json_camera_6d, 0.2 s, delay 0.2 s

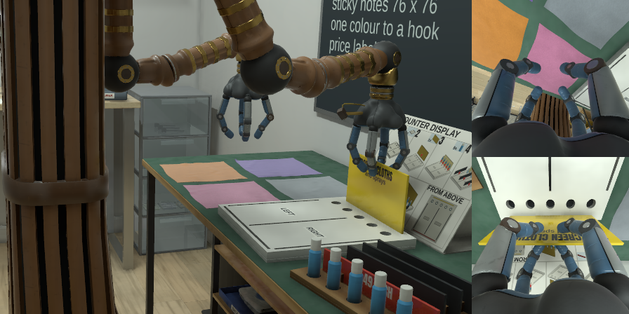R 364 27 1682, -2 98 21, 45 -18 88, 44, tips 0 -32 178, 32 0 178, 0 32 179, -32 0 178. L 25 -73 1960, -4 97 23, 99 2 10, 60, tips 0 40 179, 40 0 179, 0 -40 179, -40 0 179. Base. Camera 548, 4 -97 -23
{"right": {"position": [0.364, 0.027, 1.682], "rotation": [-0.894, -0.115, 0.434, 0.448, -0.180, 0.876], "gripper": 0.044, "thumb": [0.000, -0.032, 0.178], "index": [0.032, 0.000, 0.178], "middle": [0.000, 0.032, 0.179], "ring": [-0.032, 0.000, 0.178]}, "left": {"position": [0.025, -0.073, 1.960], "rotation": [-0.093, -0.230, 0.969, 0.995, 0.018, 0.100], "gripper": 0.060, "thumb": [0.000, 0.040, 0.179], "index": [0.040, 0.000, 0.179], "middle": [0.000, -0.040, 0.179], "ring": [-0.040, 0.000, 0.179]}, "base": [0.000, 0.000, 0.000]}

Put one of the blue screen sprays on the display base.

{"right": {"position": [0.363, -0.006, 1.671], "rotation": [-0.898, -0.106, 0.428, 0.441, -0.186, 0.878], "gripper": 0.044, "thumb": [0.000, -0.032, 0.178], "index": [0.032, 0.001, 0.178], "middle": [0.000, 0.031, 0.179], "ring": [-0.032, 0.000, 0.178]}, "left": {"position": [0.025, -0.073, 1.960], "rotation": [-0.093, -0.231, 0.969, 0.995, 0.018, 0.100], "gripper": 0.060, "thumb": [0.000, 0.040, 0.179], "index": [0.040, 0.000, 0.179], "middle": [0.000, -0.040, 0.179], "ring": [-0.040, 0.000, 0.179]}, "base": [0.000, 0.000, 0.000]}
